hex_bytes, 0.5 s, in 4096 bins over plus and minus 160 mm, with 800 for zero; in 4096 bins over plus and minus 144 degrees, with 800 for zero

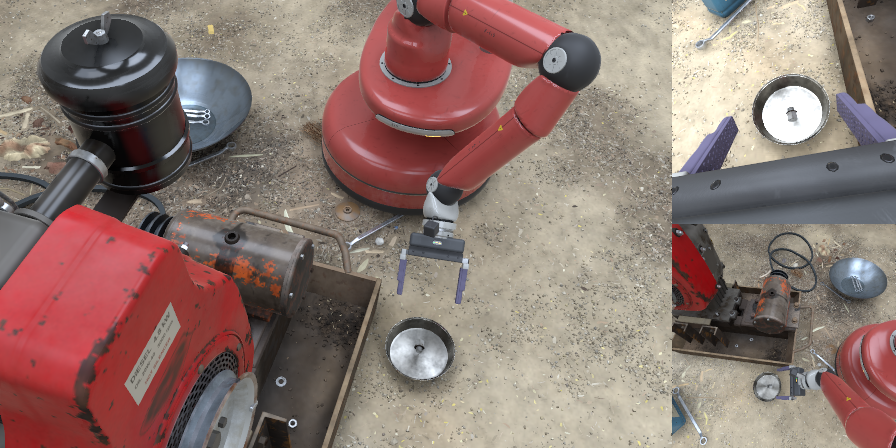R 197 1097 678, -15 60 -78, -98 0 18, 110. Camera 1249, 0 79 62, 100 0 0

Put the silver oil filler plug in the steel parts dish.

done
